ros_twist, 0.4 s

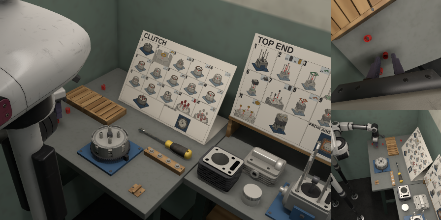R 583 250 847, -1 0 -100, -44 -90 0, 30. Base. Camera -182 -522 1643, 74 33 -59, 45 -89 6

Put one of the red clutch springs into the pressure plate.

twist: {linear: {x: -0.009, y: 0.008, z: -0.048}, angular: {x: 0.01, y: -0.03, z: 0.00}}
gripper: {position: 0.030}
cmd_vel: {linear: {x: 0.000, y: 0.000}, angular: {z: 0.000}}
